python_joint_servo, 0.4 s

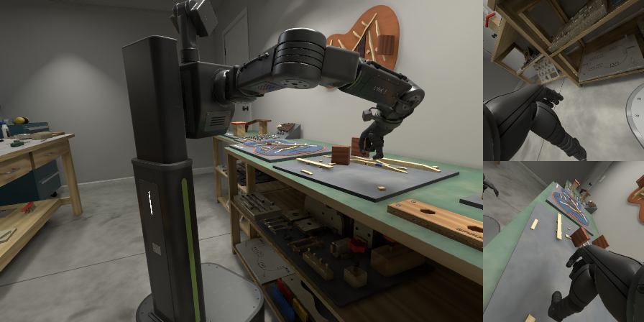R joints 82 126 -97 100 130 -64 -80, 223 -553 872, 0 0 -100, 76 65 0, 31, tips 13 10 91, 13 69 91, 6 37 63, -8 34 56, -18 33 51. L joints 8 43 -112 78 135 68 -31, 128 288 436, 6 5 -100, -98 -21 -7, 81, tips 13 10 103, 18 -89 104, 3 -90 105, -11 -90 102, -24 -88 86. Torso joints 641. Base. Camera -549 -702 1035, 76 62 -22, 62 -78 -5
right.servo_j([1.429, 2.194, -1.693, 1.753, 2.270, -1.124, -1.389])
right.gripper.move(0.031)
right.move_thumb(0.013, 0.010, 0.091)
right.move_index(0.013, 0.069, 0.091)
right.move_middle(0.006, 0.037, 0.063)
right.move_ring(-0.008, 0.034, 0.056)
right.move_little(-0.018, 0.033, 0.051)
left.servo_j([0.133, 0.753, -1.955, 1.360, 2.353, 1.195, -0.541])
left.gripper.move(0.081)
left.move_thumb(0.013, 0.010, 0.103)
left.move_index(0.018, -0.089, 0.104)
left.move_middle(0.003, -0.090, 0.105)
left.move_ring(-0.011, -0.090, 0.102)
left.move_little(-0.024, -0.088, 0.086)
torso.move(0.641)
base.move(0.000, 0.000, 0.000)

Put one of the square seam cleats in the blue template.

right.servo_j([1.513, 2.171, -1.885, 1.532, 2.312, -1.145, -1.608])
right.move_thumb(0.013, 0.009, 0.092)
right.move_ring(-0.008, 0.034, 0.055)
right.move_little(-0.017, 0.033, 0.050)
